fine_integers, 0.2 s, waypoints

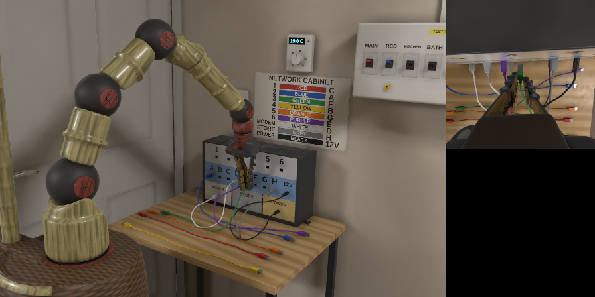R 669 -165 139, 17 -1 -98, -9 -100 0, 13. Camera -710 -880 678, 83 49 -25, 51 -86 1
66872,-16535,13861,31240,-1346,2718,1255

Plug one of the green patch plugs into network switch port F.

67111,-16595,13993,31269,-1075,2704,0
